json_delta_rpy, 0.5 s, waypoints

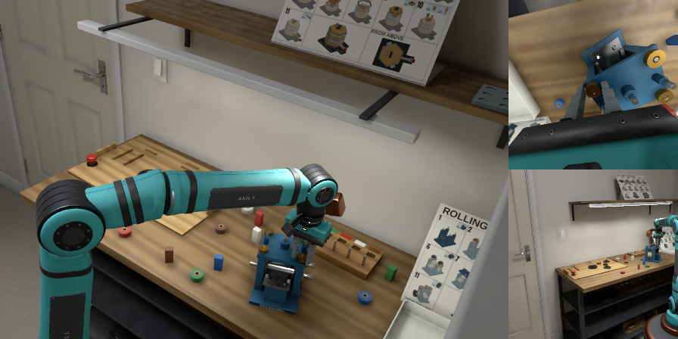R 608 -283 162, 0 0 -100, -16 99 0, 30. Base. Camera -253 -735 1014, 68 51 -53, 64 -77 9

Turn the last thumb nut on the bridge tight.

{"arm": {"position": {"x": 0.1, "y": -0.1, "z": 0.0}, "rotation": {"roll": 0.0, "pitch": 0.0, "yaw": 72.9}}, "base": {"forward": -0.1, "left": -0.1, "turn_left": 0.0}}
